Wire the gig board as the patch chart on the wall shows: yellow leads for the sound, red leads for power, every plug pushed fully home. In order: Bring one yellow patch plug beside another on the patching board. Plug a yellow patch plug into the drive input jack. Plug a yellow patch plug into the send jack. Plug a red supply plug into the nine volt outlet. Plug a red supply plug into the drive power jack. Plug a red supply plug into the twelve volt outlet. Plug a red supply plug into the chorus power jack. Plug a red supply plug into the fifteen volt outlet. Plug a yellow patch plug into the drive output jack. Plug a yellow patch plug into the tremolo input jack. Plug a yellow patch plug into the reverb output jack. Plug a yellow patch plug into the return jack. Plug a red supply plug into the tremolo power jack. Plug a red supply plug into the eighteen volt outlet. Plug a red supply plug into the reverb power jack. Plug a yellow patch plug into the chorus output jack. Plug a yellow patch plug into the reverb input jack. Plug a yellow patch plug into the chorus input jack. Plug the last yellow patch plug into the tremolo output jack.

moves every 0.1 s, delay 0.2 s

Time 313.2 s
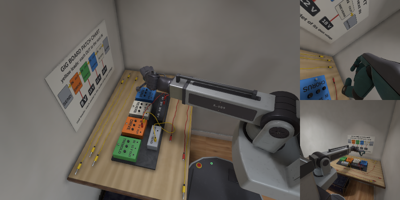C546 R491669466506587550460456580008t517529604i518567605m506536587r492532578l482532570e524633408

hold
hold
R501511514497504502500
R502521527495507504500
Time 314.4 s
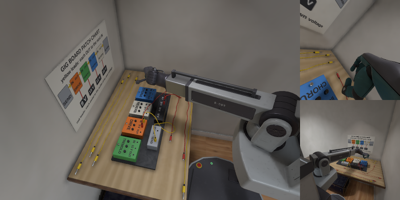C546 R493684484499594535484466593008t517529604i518567605m506536587r492532578l482532570e521642427

R503517520495507508500
R503517520495507507500
R504517520495508507500
R503517520495508507500
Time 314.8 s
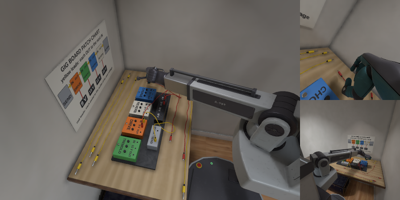C546 R494691492492596528498472596008t517529604i518567605m506536587r492532578l482532570e521646437

R503517520495508507500
R503518519495508507500
R504518519495508508500
R503518519495508507500
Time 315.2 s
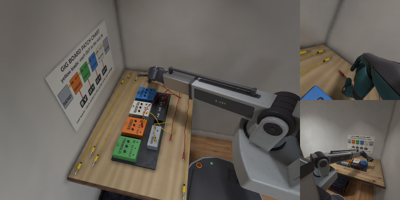C546 R495698500485596522512480597008t517529604i518567605m506536587r492532578l482532570e520651446

R503518518495508507500
R503517517496508507500
R503516517496507507500
R503517517496507506500
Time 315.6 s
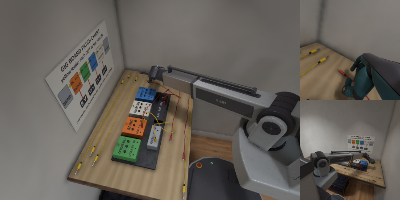C546 R496706507476596517526489596008t517529604i518567605m506536587r492532578l482532570e521656455

R503519516496508506500
R503520515496507505500
R502518512497505503500
R501514507
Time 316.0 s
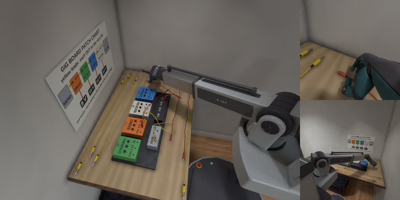C546 R497714514469594515537498593008t517529604i518567605m506536587r492532578l482532570e521662463

R500508503
hold
hold
hold
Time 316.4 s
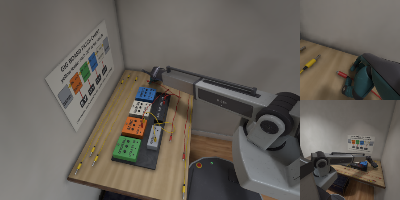C546 R498719517468594514540500592008t517529604i518567605m506536587r492532578l482532570e521665465

hold
hold
R499499500
hold
R499500499
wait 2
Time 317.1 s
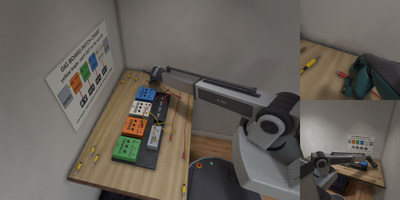C546 R498718517468594514540500592008t517529604i518567605m506536587r492532578l482532570e521665465

R499500501
R495503502
R492506504500500499500
R491508504
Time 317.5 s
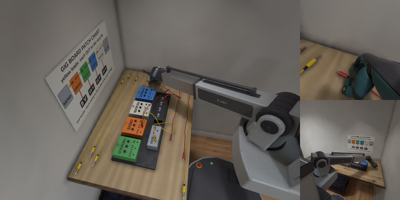C546 R497719517468594514540500592008t517529604i518567605m506536587r492532578l482532570e520665465

R492508503
R495507502
R497507501
R499506500
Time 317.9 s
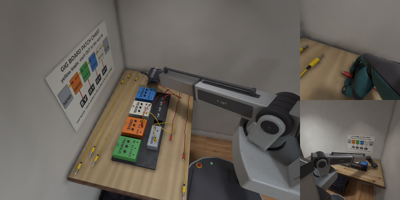C546 R494722518469594514540500592008t517529604i518567605m506536587r492532578l482532570e517668467

R499507500
R499506500
R499505500499500500500t500501501i500499501
Rt500502500i500499500
Rt500506498i500494498m500499497r500499497l501499498
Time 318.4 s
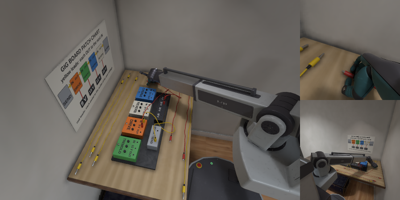C546 R494723519469594514540499592007t518529603i518567604m506536587r492532578l482532570e517669467

Rt501511496i502490496m500498496r500499496l501499496
Rt501511496i502489495m500498496r500499496
Rt500509498i501492497m500498496r500499496l502499496
R499503500t500505500i500498500m501498496r500499496l502500496
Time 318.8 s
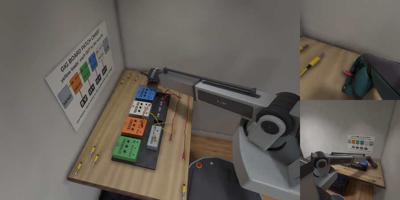C546 R494723518469594513539500592000t518535601i519560602m506534584r492531576l483531567e517669467

R499504501t499499502i499503503m501499496r500499496l501500496
R500505501t499497502i499504503m500499496r500499496l500500497
Rt500500501i500499501m500500498r500499496l500500499
Rt500505499i501495498m500500498r500500496
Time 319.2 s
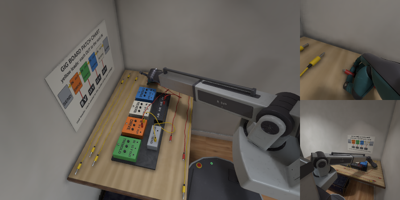C546 R494723518469594513539500592000t518536601i519560602m507533579r492530572l484531562e517669467

Rt500509497i501492496m500500497r500500496l500500499
Rm500500496r500499496l500500498
Rt500511497i502490496m500499496r500499496l501500497
Rt500510496m500500496r500500496l501500498
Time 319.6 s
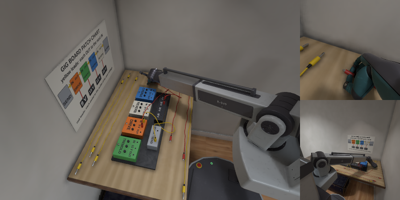C546 R494723518469594513539500592000t519537601i519559602m507533576r492529568l483531560e517669467

Rm500500497
R499506501m500500497r499500497l500500499
R499505501
R499500501500500500500
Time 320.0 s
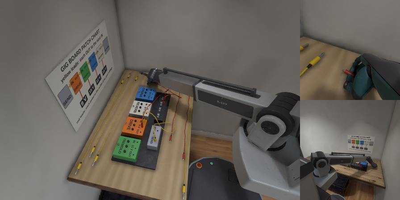C546 R494723518469594513539500592000t519538602i520558603m507532571r492529565l483531557e517669467

R498494501501499500500
R494486498502498500500
R490480495502498498500t500507496i500494497
R490482494501497495500t500504497i499497498
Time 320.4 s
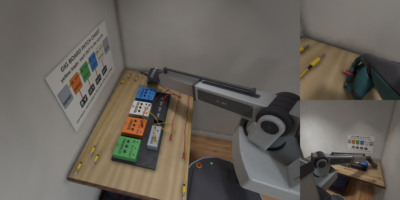C546 R493721518469594514538499592000t518538603i520558603m507532570r492529564l483531556e516667466

R492488493501496492500
R493491493501496490500
R493491493500496490500i501496498
R495491493500496490500
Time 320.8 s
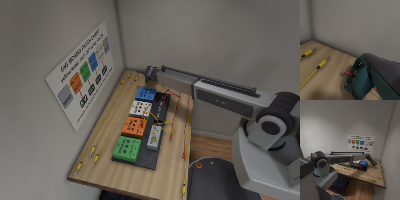C546 R490715515478596514533494594000t518538603i519559603m507532570r492529564l483531556e511662463

R496491491500497490500
R497491491500497489500
R497491491500497489500
R498492491499497490500
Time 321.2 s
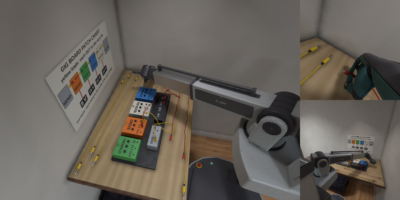C546 R489711512492599514527489596000t518538603i519559603m507532570r492529564l483531556e506658460

R498492491499497490500
R499491491499497490500
R499491491500497489500
R499492491500497489500
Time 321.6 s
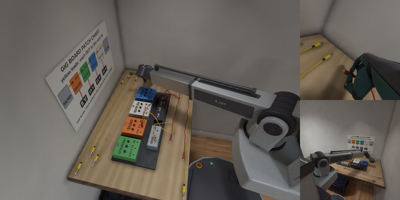C546 R488707508506599513521486597000t518538603i519559603m507532570r492529564l483531556e501655457

R499492491499498489500
R500492491499498490500
R500492490499498490500
R500493490499498489500
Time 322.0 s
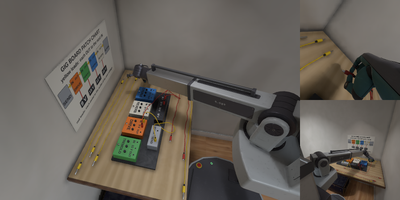C546 R489703504520597513515484598000t518538603i519559603m507532570r492529564l483531556e497653454

R501493490498498489500
R501494490498499489500
R501494490499499489500
R501494490499499489500
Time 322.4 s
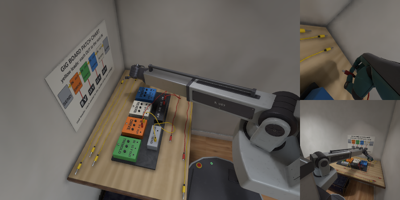C546 R490700499535593512509484598000t518538603i519559603m507532570r492529564l483531556e492651450

R502494490498499489500
R502494490498499489500
R502495489498499489500
R502496489498499489500
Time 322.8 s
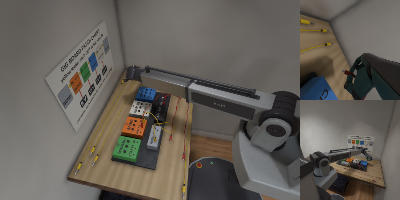C546 R492697495549586511505484599000t518538603i519559603m507532570r492529564l483531556e488651447

R502496490498500490500
R502496490497500490500
R503497489497500489500
R503498489498500489500
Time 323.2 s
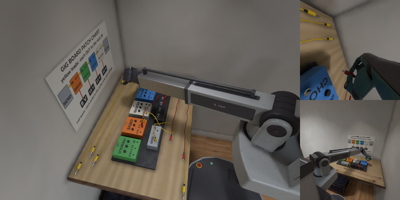C546 R493695490561578509502487599000t518538603i519559603m507532570r492529564l483531556e485652444

R503498490498501489500
R503498490497501489500
R503498489497501490500
R503499489497501490500
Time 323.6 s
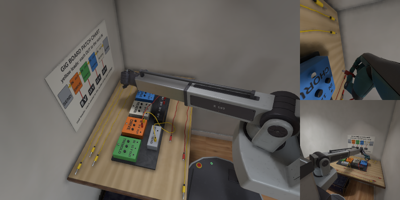C546 R495694486573568507500490599000t518538603i519559603m507532570r492529564l483531556e481654441

R504499490497501489500
R504500490497501489500
R504500490497502490500
R504501490497502490500
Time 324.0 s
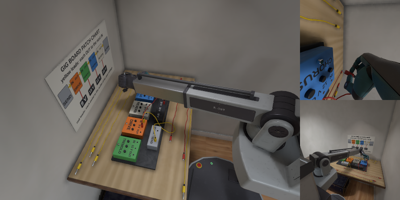C546 R497693481583556503500494600000t518538603i519559603m507532570r492529564l483531556e478657438

R504502490497502490500
R504503490497502490500
R504504490497502490500
R506507487497501491500
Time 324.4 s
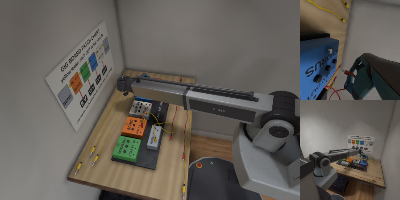C546 R499693476590544499502497600000t518538603i519559603m507532570r492529564l483531556e476662437

R507511485497500493500
R506514488497500495500t501505497i500497499
R503513493498500497500
R501509497
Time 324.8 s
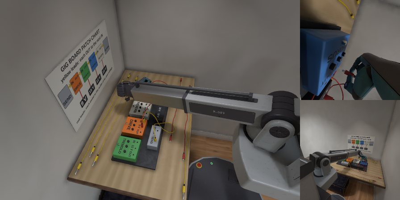C546 R502697471594534497503501600000t518538603i519559603m507532570r492529564l483531556e476668433

hold
hold
hold
hold
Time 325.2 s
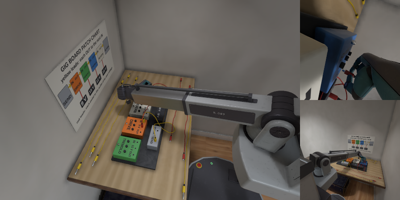C546 R503699470594533497503502600000t518538603i519559604m507532570r492529564l483531556e476671432

hold
hold
Rt500504498i501496497
R500500500500500498500
R500501498501500497500
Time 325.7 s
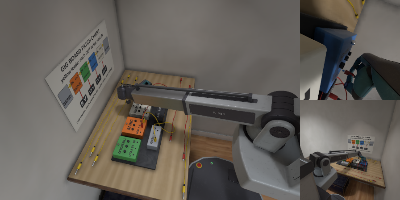C546 R503699470594533497503502600000t518538603i519559604m507532570r492529564l483531556e476671432

R500502498t501505498i501495498
R500502500
R500502501
R500502501
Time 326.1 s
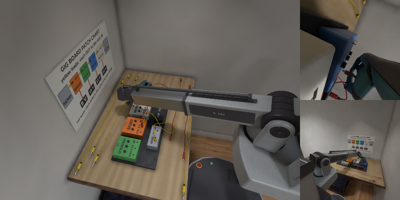C546 R503700469595530497503501600000t518537603i519559603m507532570r492529564l483531556e476672431

R500502500
R500502500
hold
R499502500
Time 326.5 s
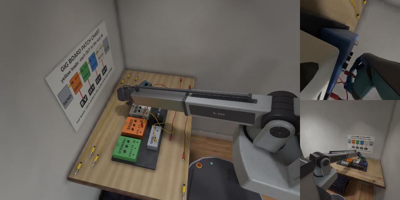C546 R503701469595530497503501600000t518537603i519559604m507532570r492529564l483531556e476673431

hold
R500502500
R500502501t501506497i501495497
R500503501t501507497i501494497
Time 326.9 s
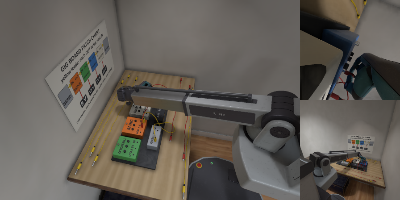C546 R503701469595531497503501600000t518537603i519559604m507532570r492529564l483531556e476673431

R500500500t501508496i501493496
hold
hold
hold
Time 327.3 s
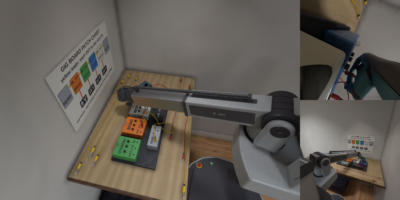C546 R503701469595531497503501600000t517538603i519559603m507532570r492529564l483531556e476674431

hold
Rt501505498i501495498
Rt501508496i501493496
R500502501
R500504500t501509495i502492496
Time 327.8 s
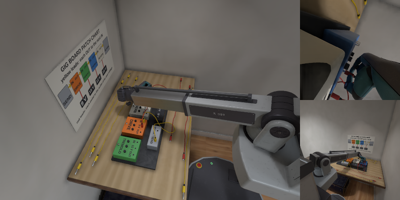C546 R503701469595530497503501600000t517538604i519558603m507532570r492529564l483531556e476674431

R500505500
R500505500t502511494i502490495
R500506501t503512493i502488493
R500507500t503514491i502487491
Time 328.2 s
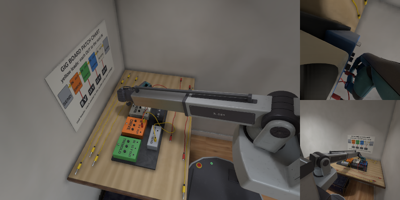C546 R503702469595531497503500600000t516538604i520558603m507532570r492529564l483531556e476674431

R500507500t504516490i503486491
R500507500t504518488i503485490
R500507501t504518487i503484489
R500507500i503484489
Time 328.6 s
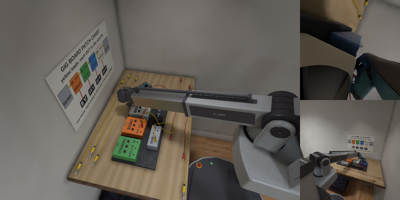C546 R503704469595531497503500600000t515539604i519557603m507532570r492529564l483531556e475676431

R500508500
R500508501
R500508501
hold
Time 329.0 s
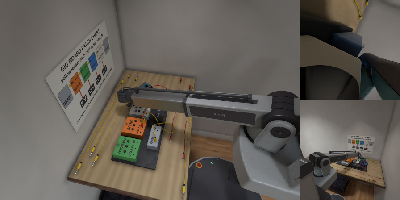C546 R503704469595531497503500600000t513539603i520558603m507532570r492529564l483531556e475676432

R499501501500500500500
hold
R499501501
hold
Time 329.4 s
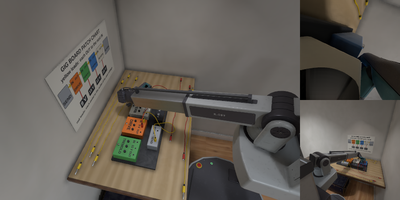C546 R503704469595532497503500600000t514539604i520557603m507532570r492529564l483531556e476676431

hold
R499500501
R499498501
hold
Rt505517488i503486490
hold
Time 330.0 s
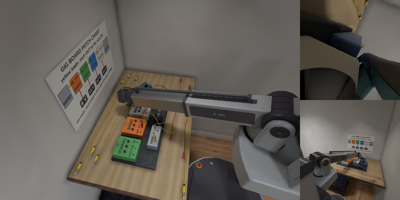C546 R503704469595531497503500600000t515538604i520557603m507532570r492529564l483531556e476676431

Rt505519487i503485489
hold
Rt503511493i502491494r500500499
Rt500501499i500499499r500500499
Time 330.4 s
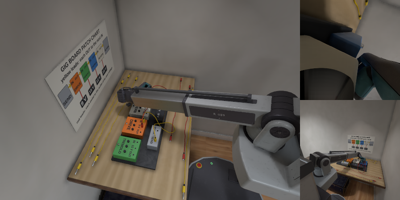C546 R503704469595531497503500600000t515538604i519557603m507532570r492529564l483531556e476676431

Rt500499500i500501500r499500500
Rt500499500r499500500
Rt500499500i499501500r499500500
Rt500498500i499501500r500500499
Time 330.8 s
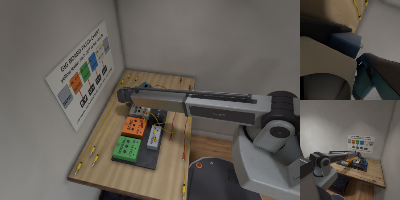C546 R502704470595531497503500600000t515537605i519558603m507532570r491528564l483531556e475676431

Rt500495499i499505501
Rt501492500i499509502m500501507r500500504l500500506
Rt502493501m500501506r500502510l500500505
Rt502496500i499504501m499502511l500501509
Rm499503509r500501505l500501504
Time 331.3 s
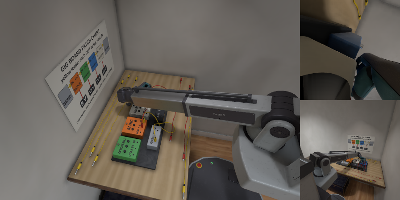C546 R502704470595531497503500600005t516529604i518566605m507533575r492529569l482531560e475676432

Rt501500499m500502505r500501505l500502507
Rm500501503r500501504l500501506
Rm500501503
Rl500500502
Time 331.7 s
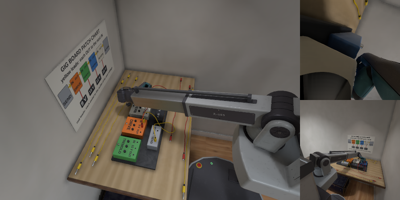C546 R502704470595531497503500600008t517528604i518567605m507535582r492530577l482532568e475676431

Rm500501503l500500501
Rm500501503
Rm500501502
hold
R501500501
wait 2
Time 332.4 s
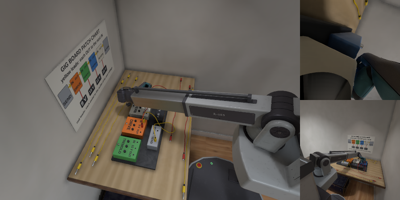C546 R503704470595531497503500600008t517528604i518567605m506536587r492531578l482532570e476676432

hold
R491496499499499501500
R483491496498497503500
R481486493496495506500
R485483490494493509500
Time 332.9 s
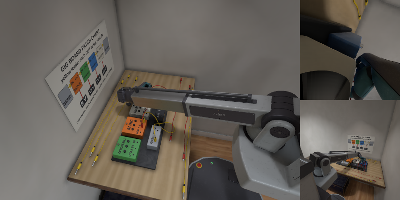C546 R500702469595532498502501600008t517528604i518567605m506536587r492531578l482532570e473673430

R486481488493492510500
R487481487493492510500
R488479487493492510500
R490478485492492511500
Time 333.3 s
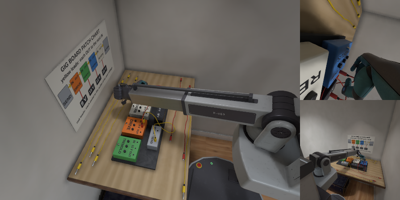C546 R493696465590544504491509599008t517528604i518567605m506536587r492531578l482532570e474659424

R491478483492491511500
R491477483493491511500
R493477484493491511500
R494477484494491512500
